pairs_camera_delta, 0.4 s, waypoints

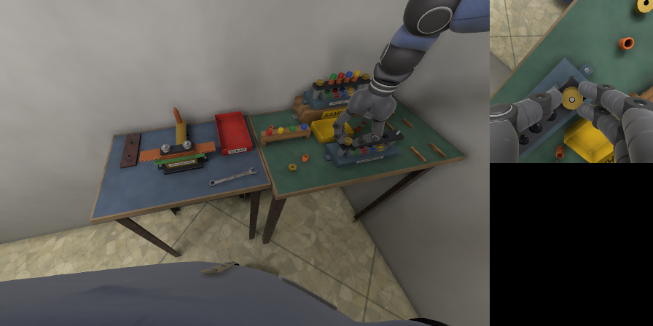R 351 -82 618, 1 60 80, -81 -46 36, 19, tips 0 -23 176, 15 18 177, -15 19 178. Base. Camera 555, 0 -60 -80

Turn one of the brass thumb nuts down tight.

position x=-1 y=+1 z=+0 rotation rx=+0.1 ry=+12.3 rz=+15.9 grip=-18 thumb thumb_x=+0 thumb_y=+15 thumb_z=-6 index index_x=+0 index_y=-9 index_z=-2 middle middle_x=+0 middle_y=-14 middle_z=-5 | base forward=+0 left=+0 turn_left=+0.0
